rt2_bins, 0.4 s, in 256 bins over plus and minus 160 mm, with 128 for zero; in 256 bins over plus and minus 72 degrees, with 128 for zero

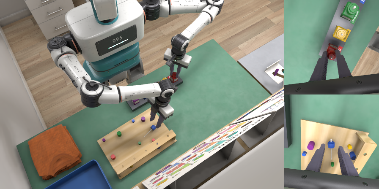R 481 -1 73, 9 -23 -97, 99 12 6, 38. L 302 237 91, 0 0 -100, -84 -53 0, 23. Base. Camera 836 -251 1178, -42 22 -88, 51 86 -3

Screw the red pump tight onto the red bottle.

0 128 128 125 125 133 136 179 128 128 128 128 128 47 254 128 128 128
